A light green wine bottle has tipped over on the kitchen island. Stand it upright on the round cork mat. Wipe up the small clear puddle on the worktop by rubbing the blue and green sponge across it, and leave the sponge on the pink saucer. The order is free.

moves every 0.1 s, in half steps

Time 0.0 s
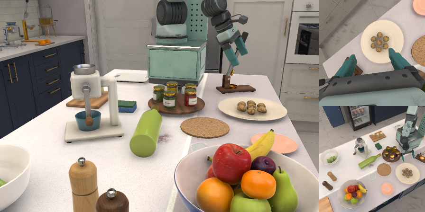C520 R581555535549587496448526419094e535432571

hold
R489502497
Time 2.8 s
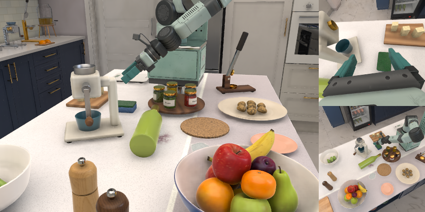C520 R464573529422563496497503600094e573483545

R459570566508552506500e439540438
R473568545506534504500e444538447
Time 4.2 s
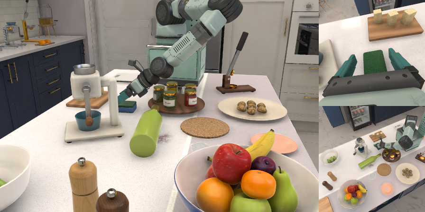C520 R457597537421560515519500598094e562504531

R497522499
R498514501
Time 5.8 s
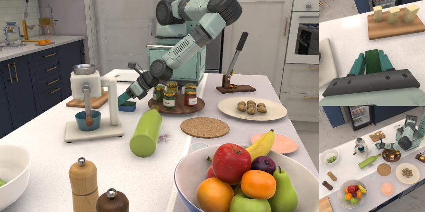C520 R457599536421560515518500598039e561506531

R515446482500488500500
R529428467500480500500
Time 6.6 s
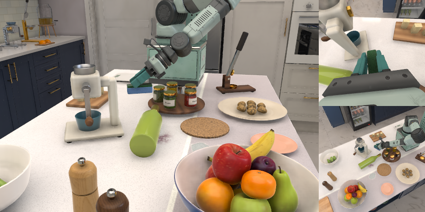C520 R477573512422560484480500598028e577484548

R569468410500470500500
R571476409498470501500
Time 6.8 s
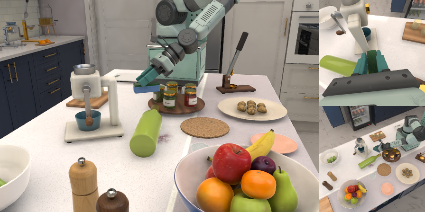C520 R484569502424560476469500595028e578480551

R571486409498470501500
R571496404500470500500
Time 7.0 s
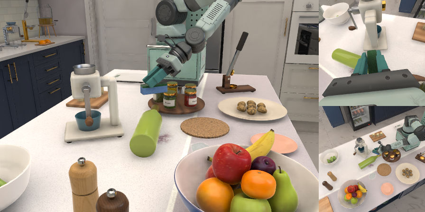C520 R491568493427560467459500591028e579479553

R573504402500468500500
R567514404500470500500
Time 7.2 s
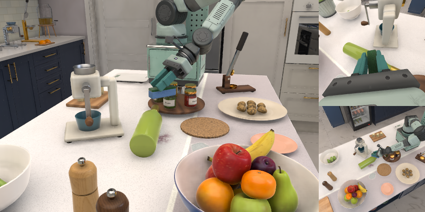C520 R499569483431560460450500586028e579479553

R566524406500470500500
R566536406500468500500
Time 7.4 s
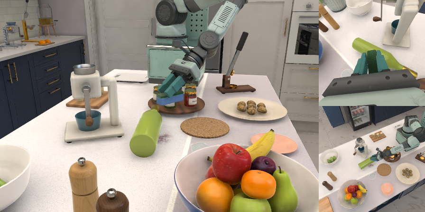C520 R506572473435560453441499581028e579482551

R563546411498466501500
R557556418499466498500
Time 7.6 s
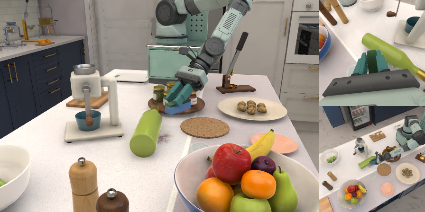C520 R512577464441559445431500573028e581489550

R551568426499466498500
R541578440500470500500
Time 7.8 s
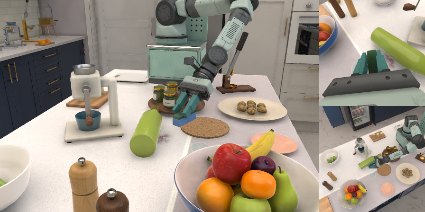C520 R517584456448560439424500564028e582498548

R531586454500476500500
R521580468500482500500
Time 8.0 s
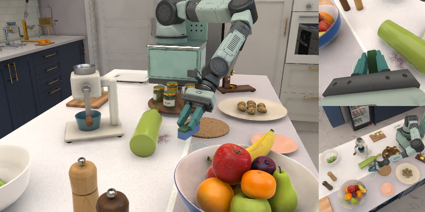C520 R520593452453560435419499558028e583510548

R509558484
R503534495
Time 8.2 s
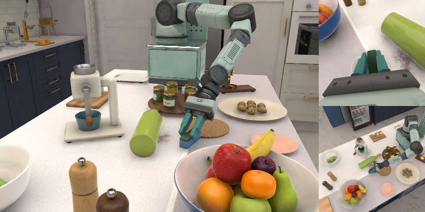C520 R521598450455560434417499556028e583518548

R500518500
R498510501
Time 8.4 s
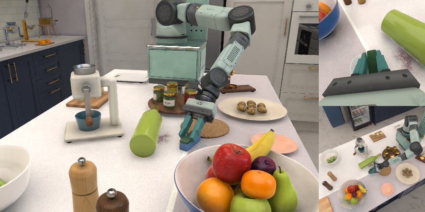C520 R521600450455560434417500556028e583520548

hold
hold
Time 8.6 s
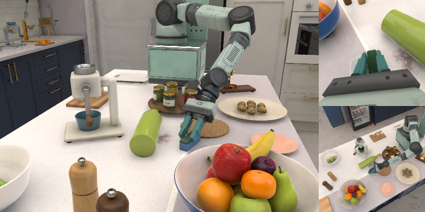C520 R521600450455560434417500556028e583520548

R501504502500500500500
hold
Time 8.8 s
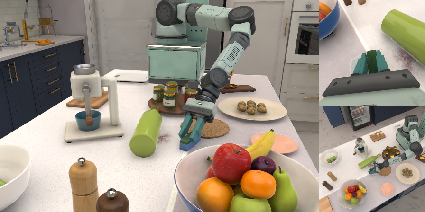C520 R521600450455560434417500556028e583520548

hold
R504504499
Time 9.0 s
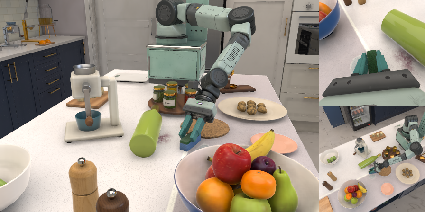C520 R521600450455559434417500556028e583521548

R511504494
R523504486
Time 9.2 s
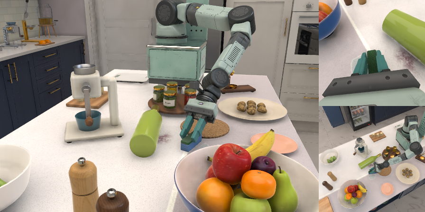C520 R522600449455559434417500556028e583520548

R537504477
R547504470
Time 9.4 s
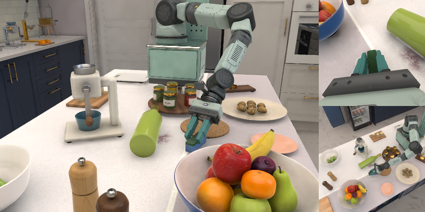C520 R526600447454559434417500556028e582517546

R553504463
R553502463
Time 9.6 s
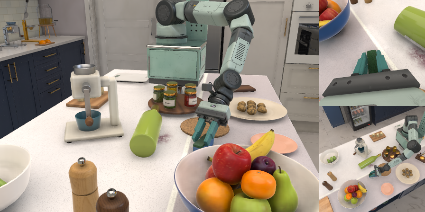C520 R532600443454559434417500556028e578514543

R552502466
R540502468
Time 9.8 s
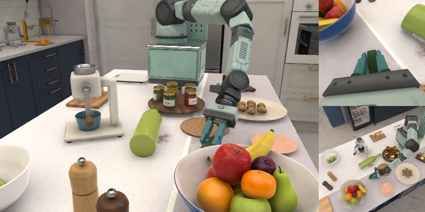C520 R536600440454559434417500556028e575511540

R526502470
R505502477
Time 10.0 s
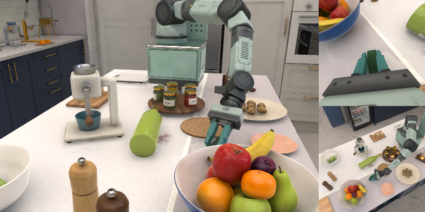C520 R539600437454559434418500557028e572511538

R486502490
R470502504
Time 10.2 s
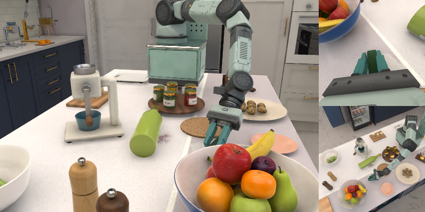C520 R537600436455560434417500556028e571511536

R460502518
R453504528
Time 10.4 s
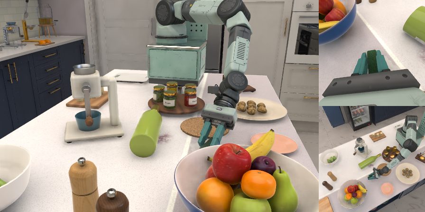C520 R533600438455560434417500556028e572511537

R445504537
R444504540
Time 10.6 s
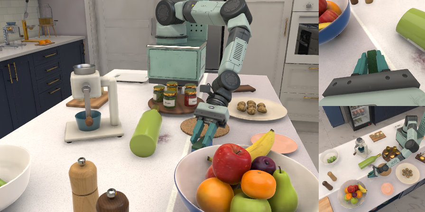C520 R527600442455560434417500556028e575513540

R445504537
R458504531
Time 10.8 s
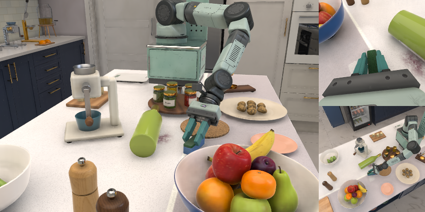C520 R522600445455560434417500556028e578517543

R471502527
R491502518
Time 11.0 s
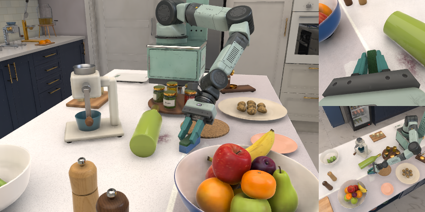C520 R520600448455560434417500556028e581520545

R506504506
R525504492
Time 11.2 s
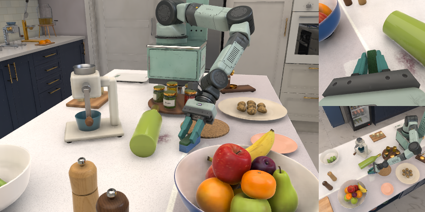C520 R521600448455559434417500556028e581520546

R537504479
R549504469
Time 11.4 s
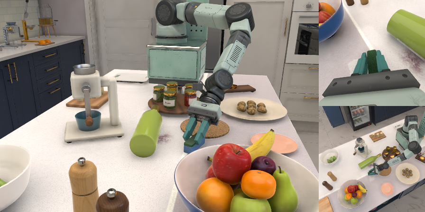C520 R525600445454559433417500556028e580518545

R556504465
R558502464
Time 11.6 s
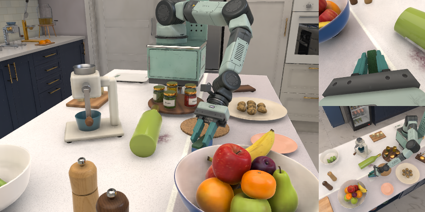C520 R531600442454559434417500556028e577513541

R554502465
R544502468
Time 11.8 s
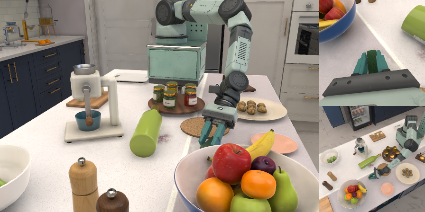C520 R536600438454559434417500556028e573511538

R531502479
R519502487
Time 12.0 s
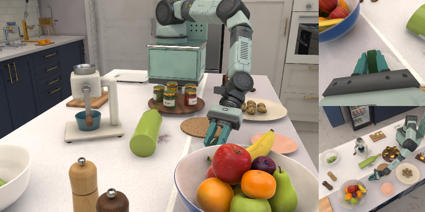C520 R539600436454559434417500556028e571511537

hold
hold
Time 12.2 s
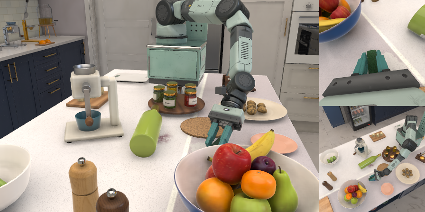C520 R539600436455559434417500556028e570511536

hold
R508488506
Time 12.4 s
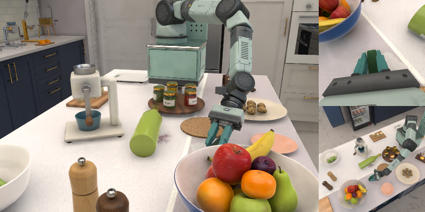C520 R539600436455559434417500556028e570511536

R521474512500498500500
R551460521498492501500
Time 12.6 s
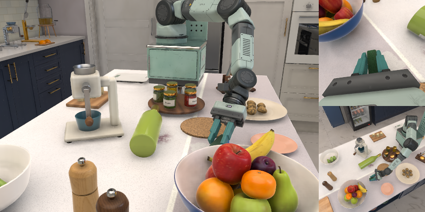C520 R542597438455559433417500555028e572509537

R578460531496486501500
R601470536496482501500
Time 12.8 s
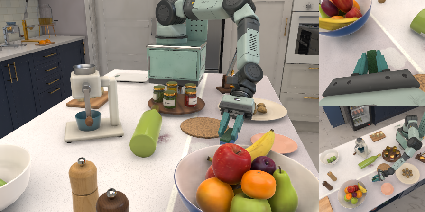C520 R551592441459558430413500550028e578505543

R606482534498482501500
R614494527502482499500
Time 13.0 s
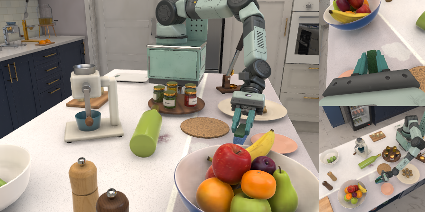C520 R563591445464558427410500544028e583504548

R616502520502484499500
R609512512502488499500
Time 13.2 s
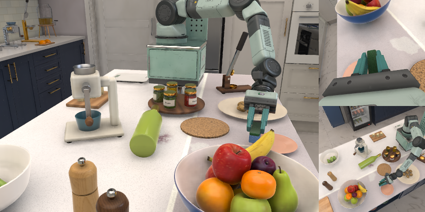C520 R575592446468559426408500540028e585503550

R599520507504490499500e503522501
R568524501e498528494
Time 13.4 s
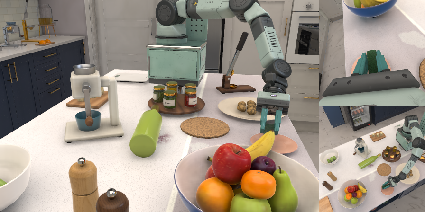C520 R584594447470560426407500537028e585505551

R537522498
R516516499
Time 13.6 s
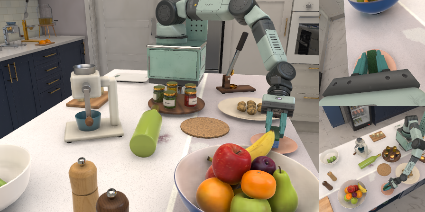C520 R587596447471560426407500537028e585508550

R508510499
hold
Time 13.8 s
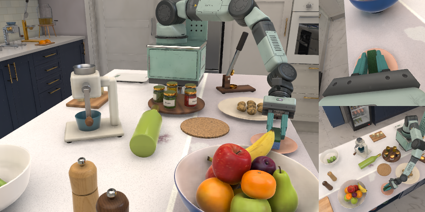C520 R588597447471560426407500537028e585509550

R499502498
hold
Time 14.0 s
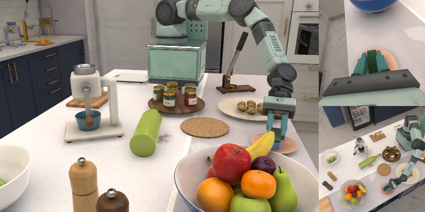C520 R588597446471560426407500537028e585509549

hold
R500500500500500500540
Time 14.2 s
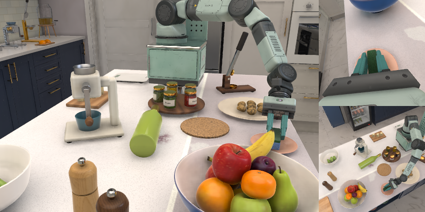C520 R588597446471560426407500537028e585509549

R500500500500500500540
R500500500500500500540
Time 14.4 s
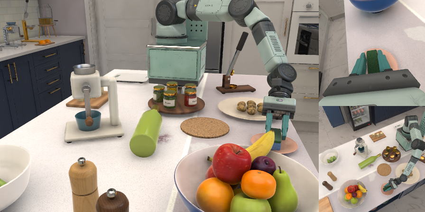C520 R588597446471560426407500537042e585509549

R500500500500500500540
R500500500500500500540
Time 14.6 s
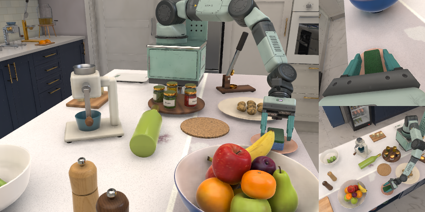C520 R588597446471560426407500537068e585509549

R500500500500500500530
hold
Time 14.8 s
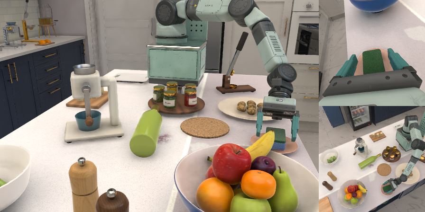C520 R588597446471560426407500537093e585509549

hold
R498496501
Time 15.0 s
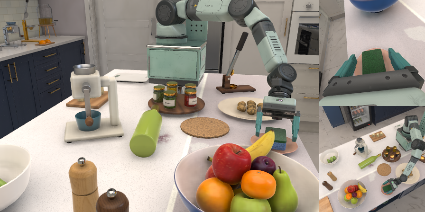C520 R588597446471560426407500537093e585509549

R492484494
R482468485
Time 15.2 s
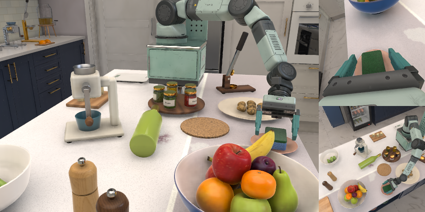C520 R587595446471560426407500537093e585508549

R460452469
R442440458
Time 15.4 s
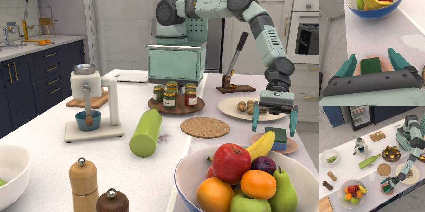C520 R584591443471560426407500537093e583504548

R427434451
R418434449
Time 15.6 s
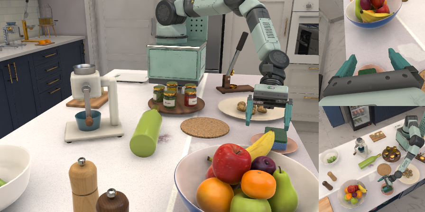C520 R574583437471560426407500537093e579499545

R410438452
R410444458
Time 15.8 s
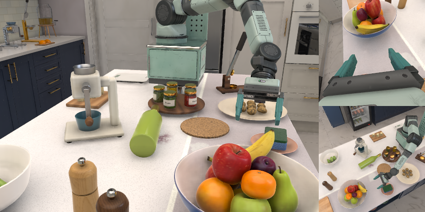C520 R565576432471560426407500537093e574494542

R406448464503496497500
R401450470508492491500
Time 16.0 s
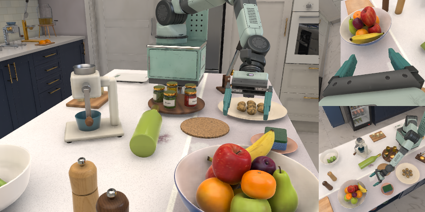C520 R555571429473562426406501535093e568489539

R401460482513486487500
R398466492514482485500
